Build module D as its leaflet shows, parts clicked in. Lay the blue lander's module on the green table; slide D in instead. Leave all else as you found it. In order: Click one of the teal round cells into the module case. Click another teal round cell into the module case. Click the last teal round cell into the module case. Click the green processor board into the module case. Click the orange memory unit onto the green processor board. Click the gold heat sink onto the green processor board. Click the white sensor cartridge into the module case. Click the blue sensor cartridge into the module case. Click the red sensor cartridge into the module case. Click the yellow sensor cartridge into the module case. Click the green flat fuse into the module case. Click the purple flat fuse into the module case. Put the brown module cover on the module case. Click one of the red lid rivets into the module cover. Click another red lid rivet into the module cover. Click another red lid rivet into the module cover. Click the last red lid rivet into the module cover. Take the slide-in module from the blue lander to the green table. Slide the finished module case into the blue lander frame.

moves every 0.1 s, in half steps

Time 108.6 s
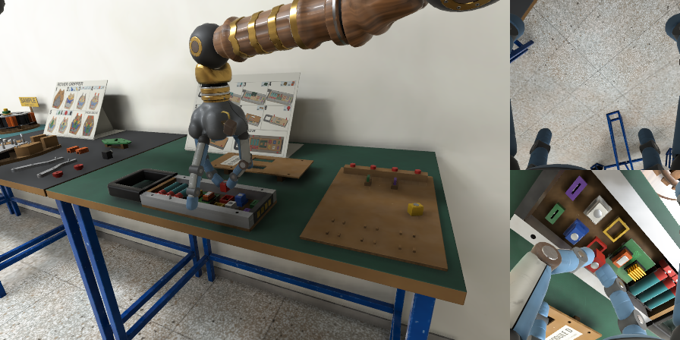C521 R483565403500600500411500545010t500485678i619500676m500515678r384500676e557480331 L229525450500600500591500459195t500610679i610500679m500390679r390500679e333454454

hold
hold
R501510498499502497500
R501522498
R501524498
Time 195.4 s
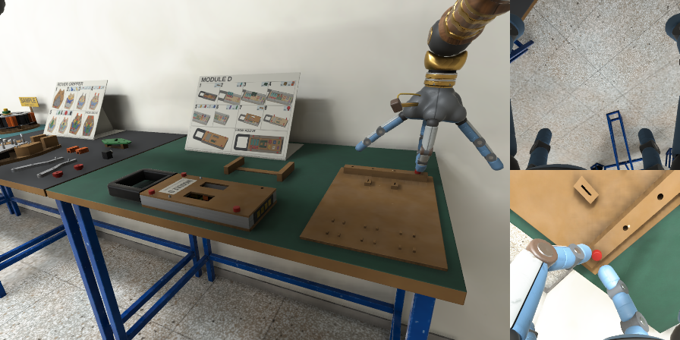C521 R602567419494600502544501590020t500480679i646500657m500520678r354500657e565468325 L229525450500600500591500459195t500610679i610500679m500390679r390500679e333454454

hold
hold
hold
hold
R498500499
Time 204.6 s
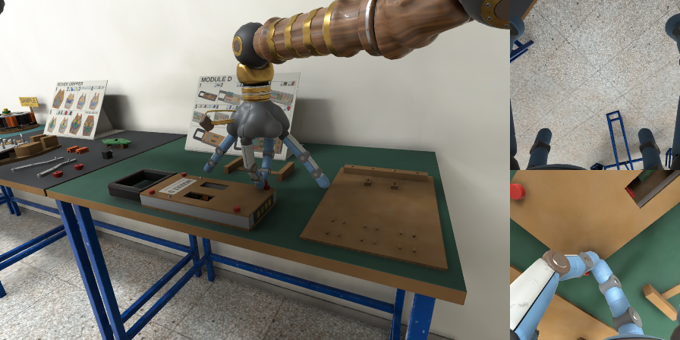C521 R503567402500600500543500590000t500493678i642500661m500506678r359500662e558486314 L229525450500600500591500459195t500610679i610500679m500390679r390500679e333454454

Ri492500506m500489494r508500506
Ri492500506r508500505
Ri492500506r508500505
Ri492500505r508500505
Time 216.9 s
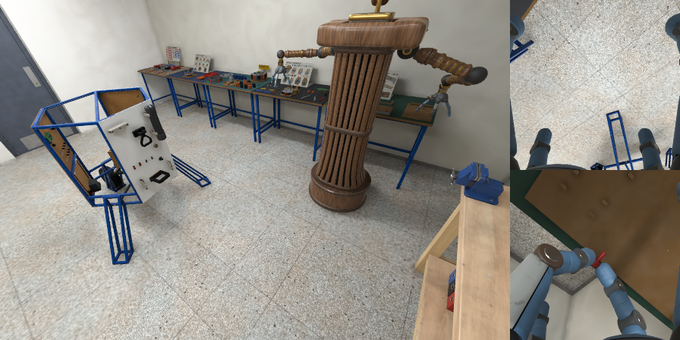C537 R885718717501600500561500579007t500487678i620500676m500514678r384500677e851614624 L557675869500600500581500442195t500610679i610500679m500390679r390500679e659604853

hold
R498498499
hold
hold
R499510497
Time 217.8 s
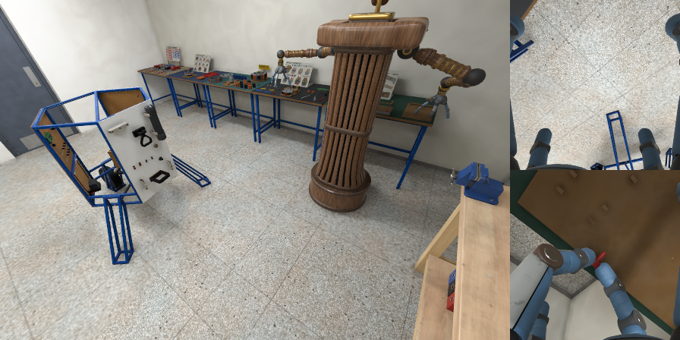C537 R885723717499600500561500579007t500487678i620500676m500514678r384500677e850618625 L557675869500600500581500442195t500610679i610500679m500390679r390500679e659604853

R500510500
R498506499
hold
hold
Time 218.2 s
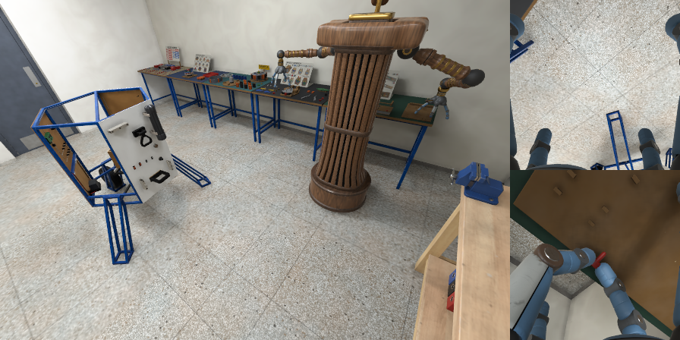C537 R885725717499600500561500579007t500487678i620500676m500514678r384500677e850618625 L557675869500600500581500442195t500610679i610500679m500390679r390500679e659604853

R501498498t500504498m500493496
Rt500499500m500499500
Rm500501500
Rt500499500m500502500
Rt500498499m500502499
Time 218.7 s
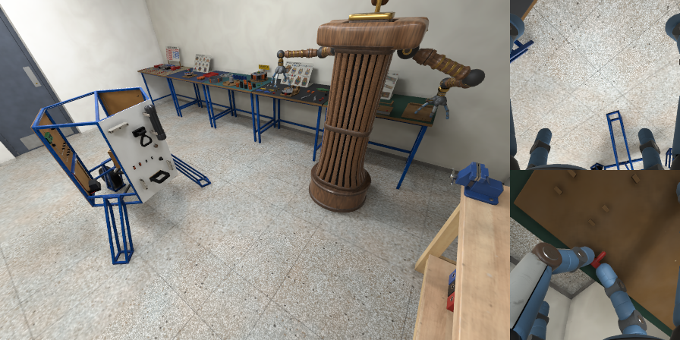C537 R885725717499600500561500579012t500485679i620500676m500516678r384500677e850618625 L557675869500600500581500442195t500610679i610500679m500390679r390500679e659604853

Rt500497500m500503500
Rt500495500i511500494m500505500r488500494
Ri516500490m500504501r481500489
Rt500497500i519500487r477500486
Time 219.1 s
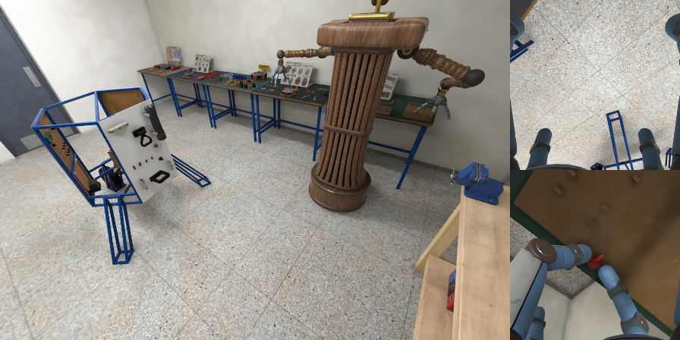C537 R885725717499600500561500579021t500480678i631500669m500520678r371500670e850618625 L557675869500600500581500442195t500610679i610500679m500390679r390500679e659604853

Ri515500488r484500489
Ri511500491r488500491
Rm500501500r493500494
R501496498502502501500t500498500m500504500
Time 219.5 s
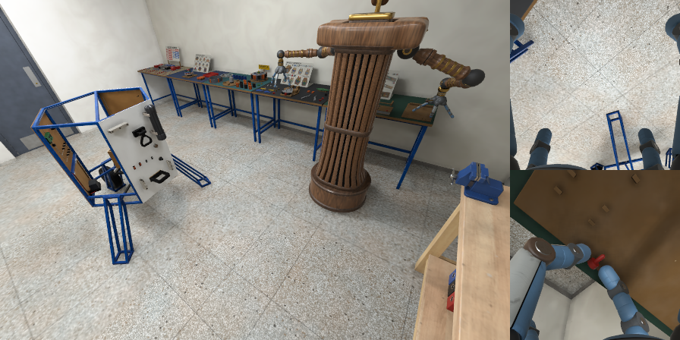C537 R885725717499600500561500579022t500479678i644500659m500521679r355500659e850618625 L557675869500600500581500442195t500610679i610500679m500390679r390500679e659604853

R501492496505504504500i502500499
R502490494509504511500m500502500r497500497
R504490493513504517500
R504490493518504521500
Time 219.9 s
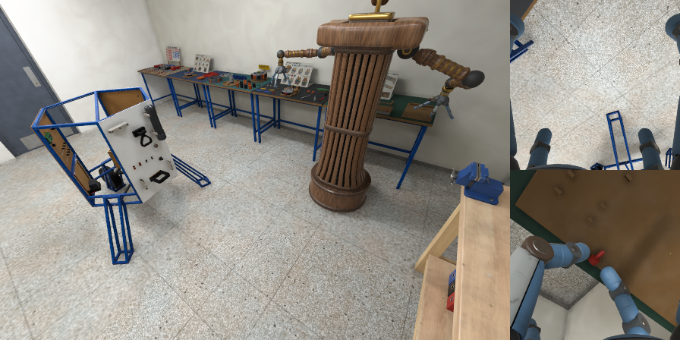C537 R886722716490599508564500577027t500477678i644500659m500524678r357500660e848620622 L557675869500600500581500442195t500610679i610500679m500390679r390500679e659604853

R504492493520502523500i502500498e488514492
R504494493520500523500e490516499
R504494495520500523500e489522503
R503496497516500520500
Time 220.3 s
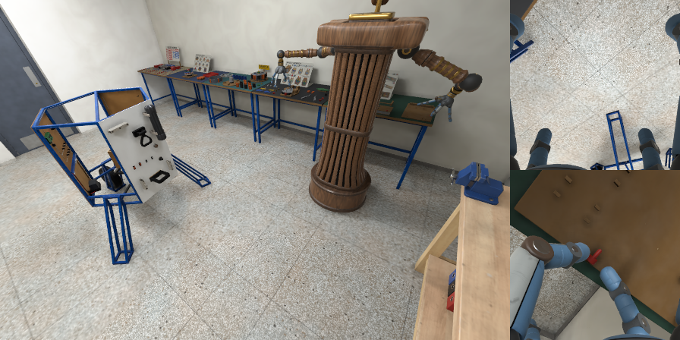C537 R886721716472593523564500577027t500477678i644500659m500524678r357500660e845623621 L557675869500600500581500442195t500610679i610500679m500390679r390500679e659604853

R503498497512500515500
R501498498508500507500
R499498497
hold
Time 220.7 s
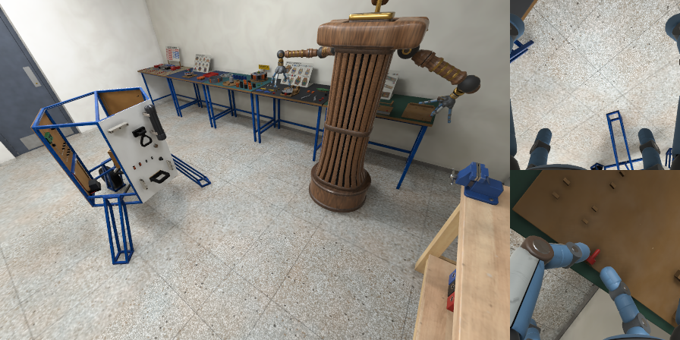C537 R886721716468591527564499577027t500477678i644500659m500524678r357500660e843626621 L557675869500600500581500442195t500610679i610500679m500390679r390500679e659604853

hold
hold
R498498499
R496498501499500502500 B500498500
R493500502 B500496500
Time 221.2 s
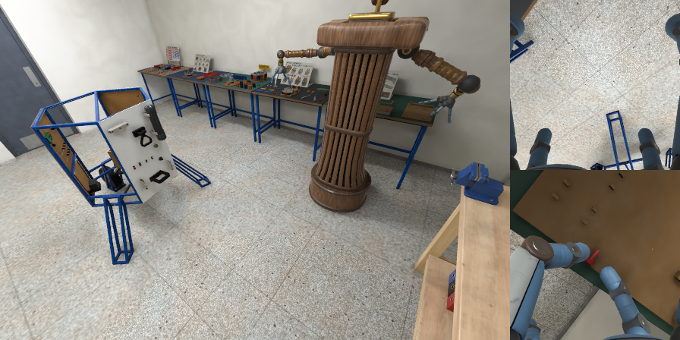C537 R886721716468591527564500577027t500477678i644500659m500524678r357500660e844626621 L557675869500600500581500442195t500610679i610500679m500390679r390500679e659604852

R492500504 B500495500
R490500505 B500494500
R487500506 B500493500
R487500508 B500492500
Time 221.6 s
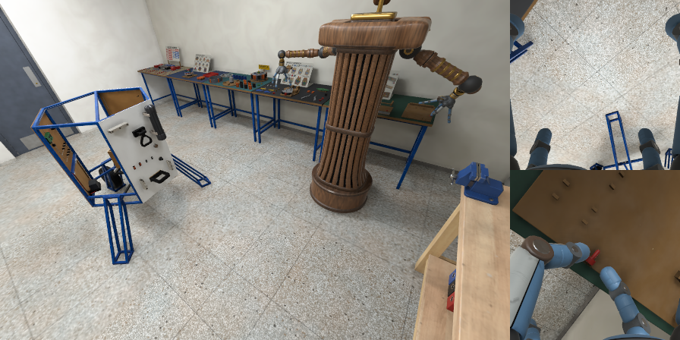C537 R886721716467591527564500577027t500477678i644500659m500524678r357500660e846626619 L559675867500600500581500442195t500610679i610500679m500390679r390500679e661604851

R484498510 B499491500
R482498511e504498501 B499490500
R482498511e502498501 B500488500
R481498513e501502504 B500487500
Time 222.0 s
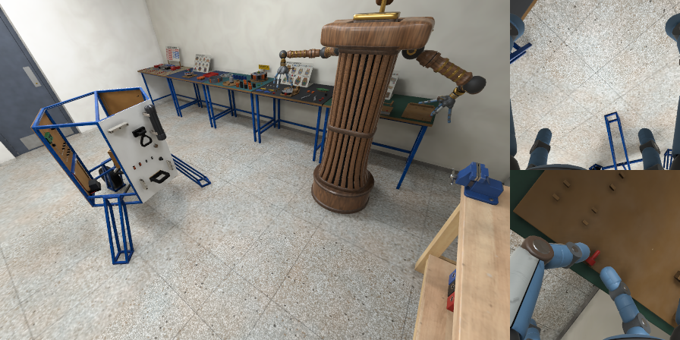C537 R886720716468591527564500577027t500477678i644500659m500524678r357500660e849627616 L563675864500600500581500442195t500610679i610500679m500390679r390500679e665604848

R480500515e499504504 B500487500
R478500516e501504504 B500486500
R475498517 B499485500
R475500517 B499485500
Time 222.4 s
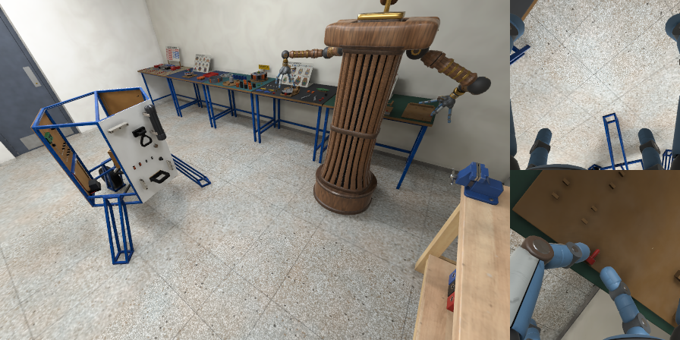C537 R886721716467591527564500577027t500477678i644500659m500524678r357500660e854627613 L568675860500600500581500442195t500610679i610500679m500390679r390500679e670604844

R473500516 B499485500
R473498516 B500484500
R473498516 B500484500
R475500517 B500484500
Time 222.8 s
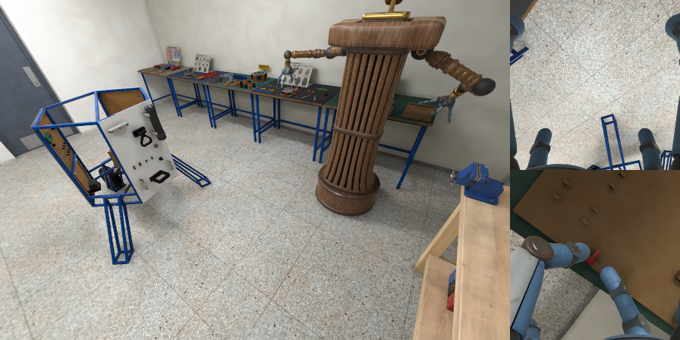C537 R886721716467591527564500577027t500477678i644500659m500524678r357500660e859629609 L573675857500600500581500442195t500610679i610500679m500390679r390500679e675604840

R475500519e504502508 B499484500
R473498518e504500508 B499483500
R473498516 B499484500
R473498516 B500484500
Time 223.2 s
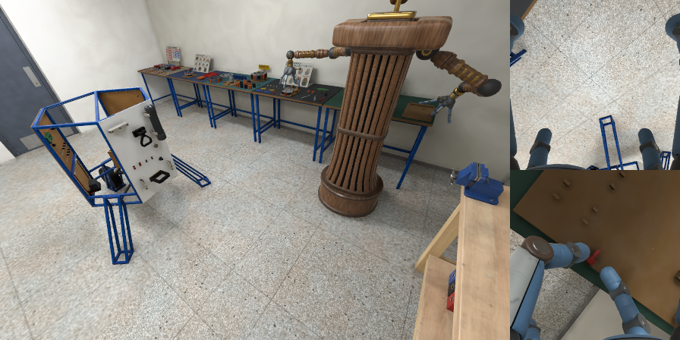C537 R886721716467591527564500577027t500477678i644500659m500524678r357500660e865629606 L580675851500600500581500442195t500610679i610500679m500390679r390500679e681604835

R475500517 B500484500
R477500518 B500485500
R476498515 B499486500
R476498515 B499487500
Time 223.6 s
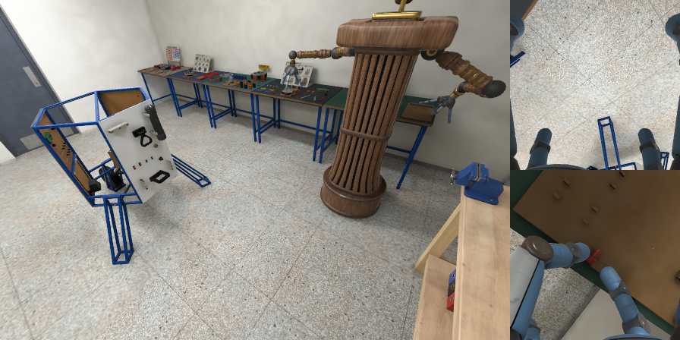C537 R886721716467591527564500577027t500477678i644500659m500524678r357500660e870631603 L585675848500600500581500442195t500610679i610500679m500390679r390500679e687604831

R479498514 B500487500
R479498512 B500488500
R484500511 B500489500
R484500510e506498508 B500490500
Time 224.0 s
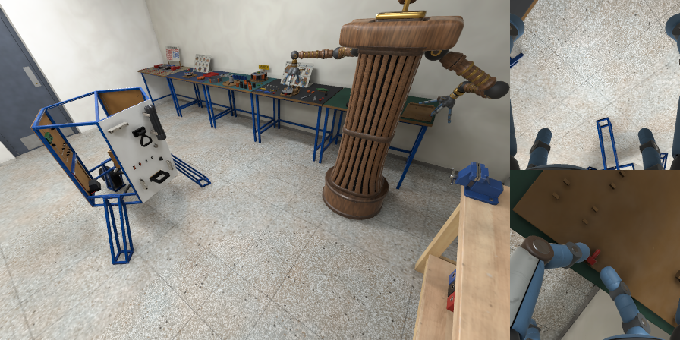C537 R886721716467591527564500577027t500477678i644500659m500524678r357500660e874632601 L589675845500600500581500442195t500610679i610500679m500390679r390500679e691604828

R484498510 B499491500
R487498506 B499492500
R488498504 B500493500
R492498504 B500495500
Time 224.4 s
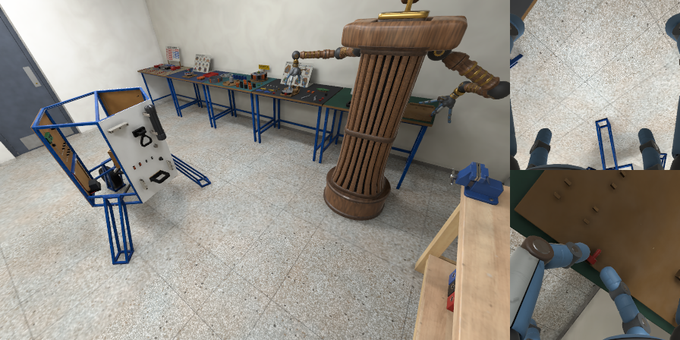C537 R886721715467591527564500577027t500477678i644500659m500524678r357500660e878632600 L592675842500600500581500442195t500610679i610500679m500390679r390500679e694604826

R494500504 B500496500
R495500503
R496498501 B500499500
hold
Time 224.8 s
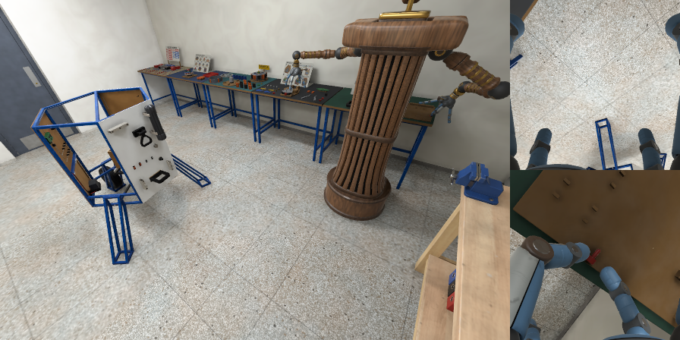C537 R886721716467591527564500577027t500477678i644500659m500524678r357500660e879632600 L593675842500600500581500442195t500610679i610500679m500390679r390500679e695604825

hold
hold
hold
R501500498503500503500
R501502498508500509500
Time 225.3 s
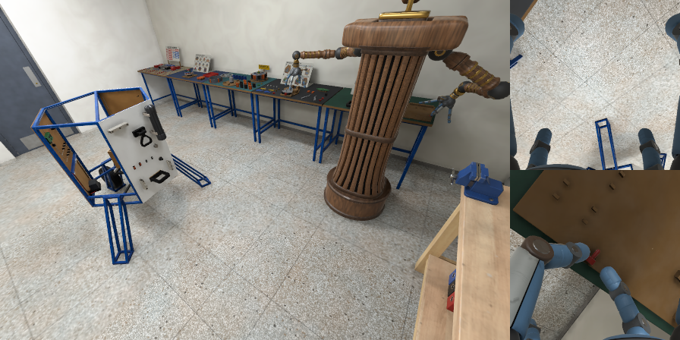C537 R886721716466590528564500577027t500477678i644500659m500524678r357500660e878633599 L593675842500600500581500442195t500610679i610500679m500390679r390500679e695604825

R501502496512500515500
R502504494517500518500
R504506495520500521500
R504506495520500523500
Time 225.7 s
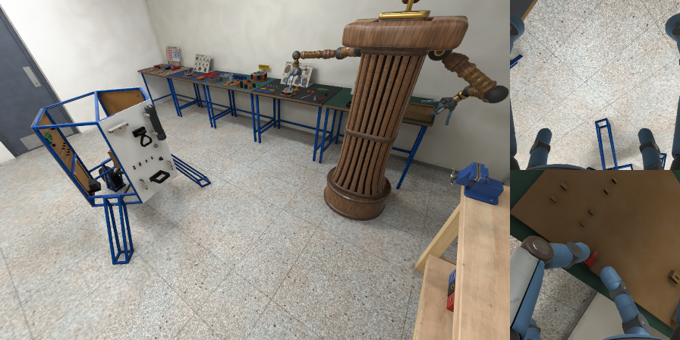C537 R886721715457582536564500577027t500477678i644500659m500524678r357500660e873639598 L593675842500600500581500442195t500610679i610500679m500390679r390500679e695604825

R504506495520500523500
R503508497520500523500
R503508497520500523500
R501506496520500523500e487528525
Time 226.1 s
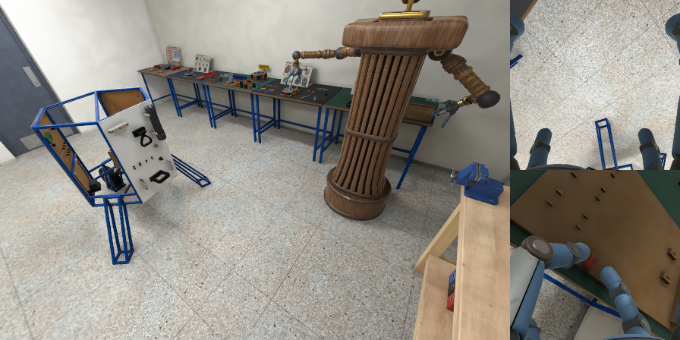C537 R887722715441564549564500577027t500477678i644500659m500524678r357500660e868647601 L593675842500600500581500442195t500610679i610500679m500390679r390500679e695604825

R501508496520500523500
R501508496520500523500
R501508498519500525500
R501510498519500525500
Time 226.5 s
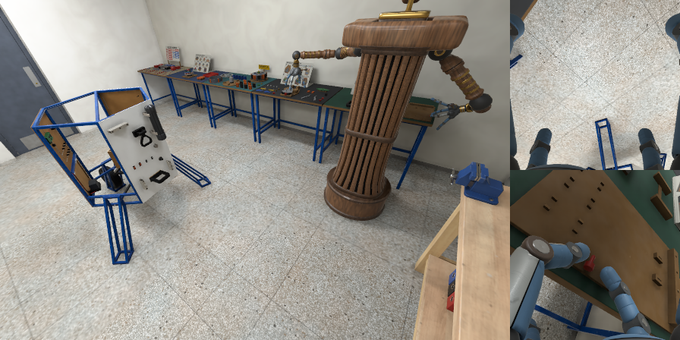C537 R887723715431544557564500577027t500477678i644500659m500524678r357500660e865653608 L593675842500600500581500442195t500610679i610500679m500390679r390500679e695604825

R501510498520500523500
R501508498518500523500
R501508498518500521500
R499508497516500520500
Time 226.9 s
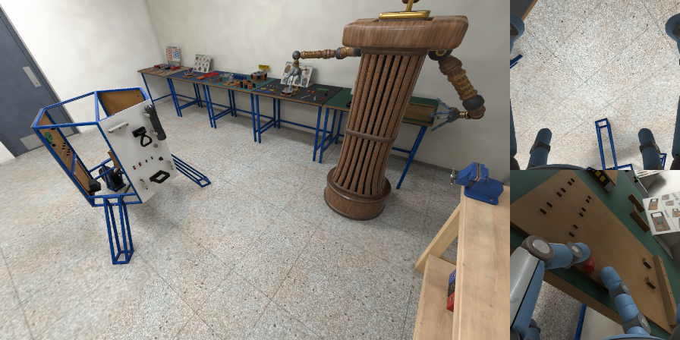C537 R887725715425522562564500577027t500477678i644500659m500524678r357500660e865658619 L593675842500600500581500442195t500610679i610500679m500390679r390500679e695604825

R499506497511500516500
R499502497510500509500
R499500497505500504500
hold
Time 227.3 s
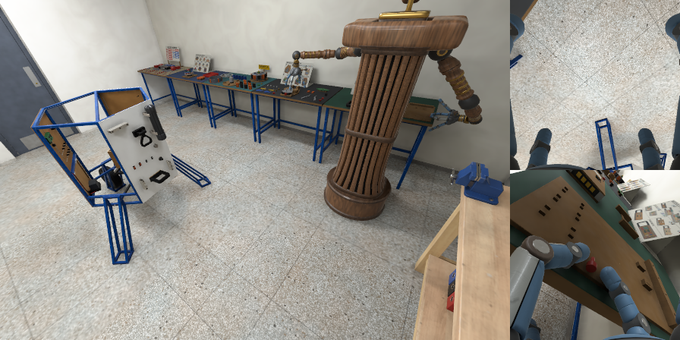C537 R887725715424510564564500577027t500477678i644500659m500524678r357500660e866660627 L593675842500600500581500442195t500610679i610500679m500390679r390500679e695604825

hold
R500502500500502500500i502500498m500499500r497500497
R500504500500504500500t500502499i501500499m500496498r498500498e501500496
R499506497t500500501i502500498m500499500r497500497e503498499
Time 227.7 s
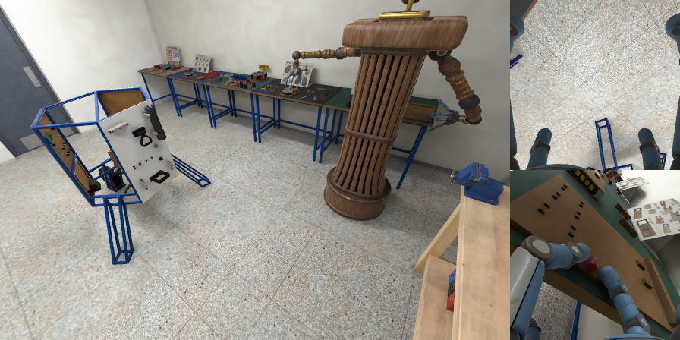C537 R887726715425510565565500576024t500478678i643500660m500522678r358500661e866660626 L593675842500600500581500442195t500610679i610500679m500390679r390500679e695604825

R499506497t500503499i502500498m500496498r498500498
R499504497t500507497i499500501m500490496r501500501
Rt500505497i494500505m500492496r506500504
Rt500504498i491500507r508500506
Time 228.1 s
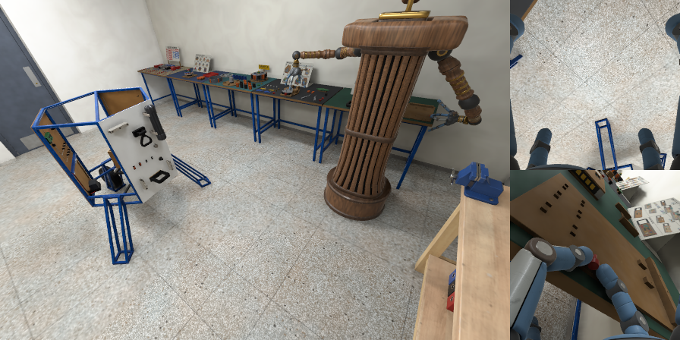C537 R887727715425510565565500576013t500483676i641500662m501515675r360500663e866660627 L593675842500600500581500442195t500610679i610500679m500390679r390500679e695604825

Rt500505498i491500507m499494497r508500506
Rt500507496i493500505m499491495r508500505
Ri494500504r508500505
Rt500507497r508500505
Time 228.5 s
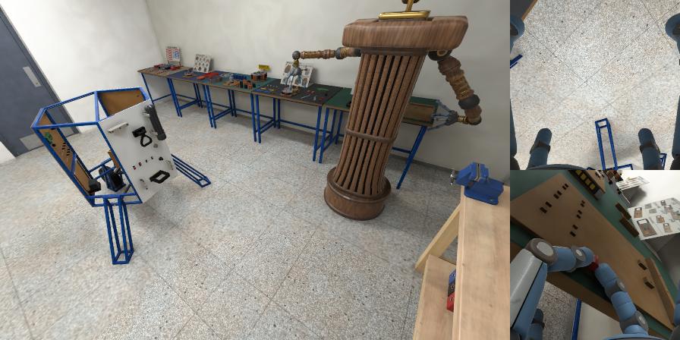C537 R887727715425510565565500576009t500484676i630500670m501513674r372500671e866660627 L593675842500600500581500442195t500610679i610500679m500390679r390500679e695604825

Rt500506497i496500503r508500505
Ri496500503r507500504
Ri497500502
Ri501500499
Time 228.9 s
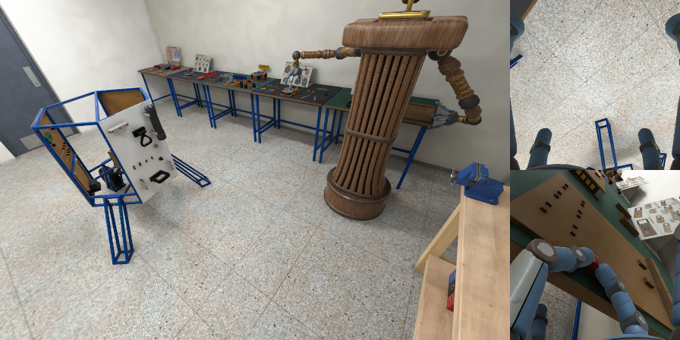C537 R887727715425510565565500576009t500484676i626500673m501513674r379500675e866660626 L593675842500600500581500442195t500610679i610500679m500390679r390500679e695604825

Rm499492496r502500501
R501496498r502500501
R501490498
R499484497t500505498m500495498r502500501
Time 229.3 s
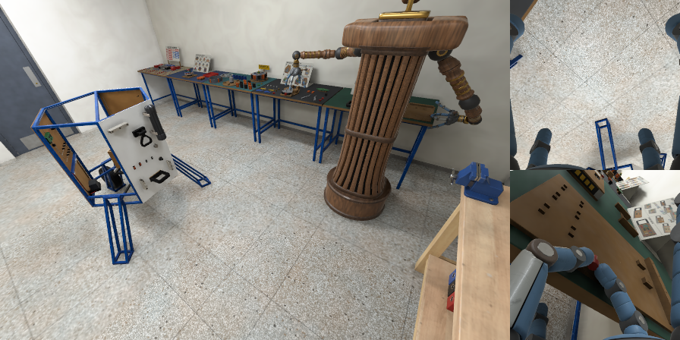C537 R887726715425511565565500576009t500484676i624500674m500513674r381500676e866660626 L593675842500600500581500442195t500610679i610500679m500390679r390500679e695604825

R499482497498502499500t500501499m500499500
R499486497495500496500t500500501m500501501r501500500
R499488497492500491500t500501500i506500496m500499500r500500499
R501488498490500486500
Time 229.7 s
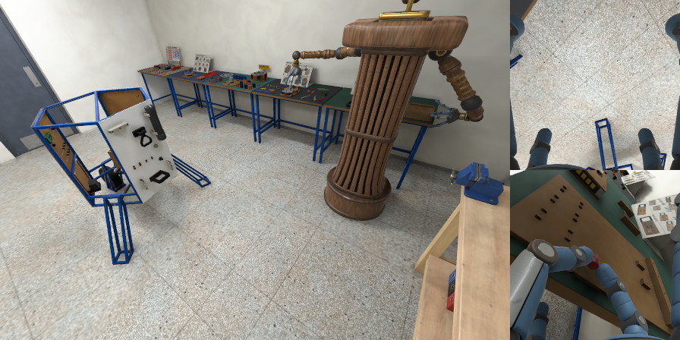C537 R887723715426517565566500575011t500484677i625500674m500514676r382500676e864660620 L593675842500600500581500442195t500610679i610500679m500390679r390500679e695604825

R501486498485500480500m500498499
R498484499480500477500t500502499m500497499e503476446
R496484499478500476500t500503499e507470447
R499484497480500477500t500504498m500495497r501500501e508470456
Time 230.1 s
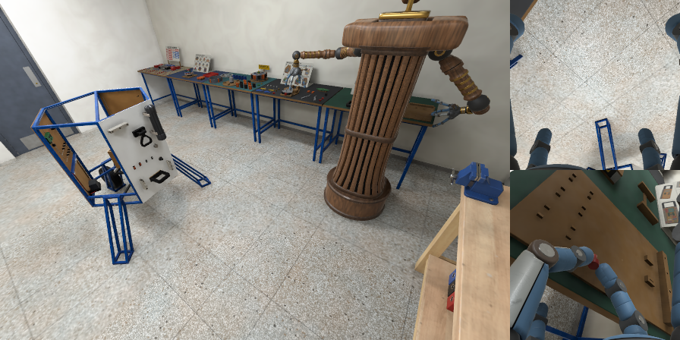C537 R887721715430537561565500576010t500484677i626500673m500514676r382500675e864655608 L593675842500600500581500442195t500610679i610500679m500390679r390500679e695604825

R498484499480500477500t500502499i503500498m500497498r502500501e513468462
R497484501480500477500
R497484501480500477500t500502499i504500497
R497486501480500477500t500502499m500498499r499500500
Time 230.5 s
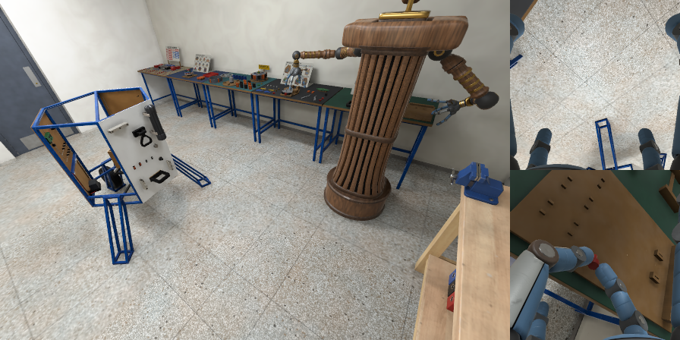C537 R887718716440561552565500576010t500484677i625500673m500514675r384500676e867648600 L593675842500600500581500442195t500610679i610500679m500390679r390500679e695604825

R496488501480500477500t500503499m500497499
R493488502478500476500t500502499
R492486504478500476500i506500496e534454494
R489486507480500477500t500503499m500496498e536452499
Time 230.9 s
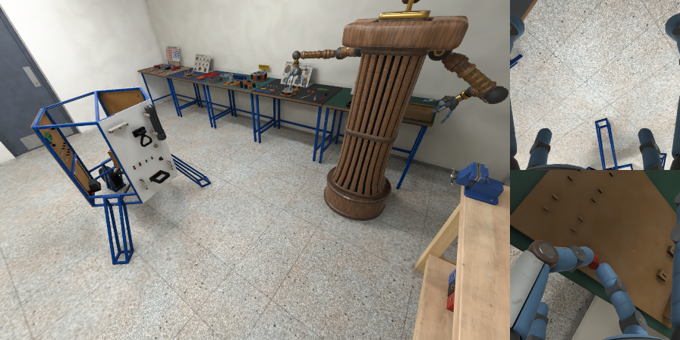C537 R886716716453579540566501575010t500484677i625500674m501514676r382500676e873638597 L593675842500600500581500442195t500610679i610500679m500390679r390500679e695604825

R487488508480500477500t500504498i505500497m500494497r501500500
R484490511480500477500t500505497m500492496
R481492513478500476500t500506496m500491495r502500500
R479492514478500476500t500507496m500490494
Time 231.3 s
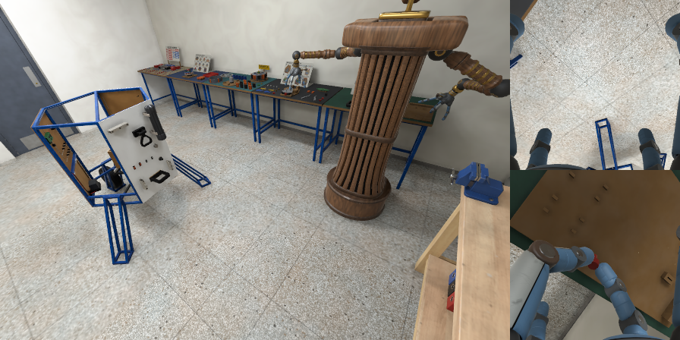C537 R882715719469591526566501575009t500485677i629500671m501513676r384500676e881629600 L593675842500600500581500442195t500610679i610500679m500390679r390500679e695604825

R479492514480500477500t500508495m500488493
R479492514480500477500
R479492514478498476500r500500501
R481494513480498477500m499489494e539472568
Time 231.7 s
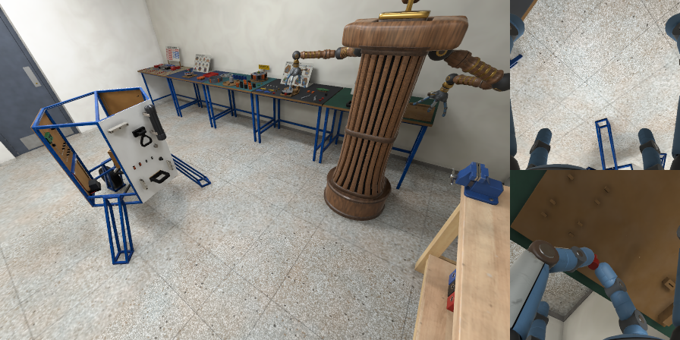C537 R878714722486598511566501576008t500485677i629500671m501512675r384500677e889624610 L593675842500600500581500442195t500610679i610500679m500390679r390500679e695604825

R481496513480500477500t500508496e534478570
R484494510484500480500
R487494508490500486500
R495496503494500492500t500507497i499500500m499491495
